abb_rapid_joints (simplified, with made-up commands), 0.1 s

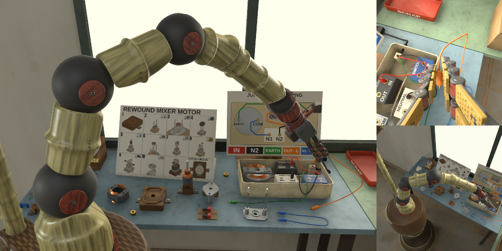R joints 18 18 45 64 -38 18 -132, 785 -306 217, 51 -37 -78, -56 -83 3, 10. Torso joints 252. Base. Camera -227 -553 792, 70 57 -44, 63 -78 -2
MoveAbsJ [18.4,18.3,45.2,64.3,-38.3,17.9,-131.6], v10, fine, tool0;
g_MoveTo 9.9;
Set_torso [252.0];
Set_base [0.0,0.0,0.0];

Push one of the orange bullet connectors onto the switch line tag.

MoveAbsJ [15.3,15.7,67.7,43.0,-66.2,16.3,-103.2], v1000, fine, tool0;
g_MoveTo 0.0;
Set_base [-0.1,0.1,0.0];
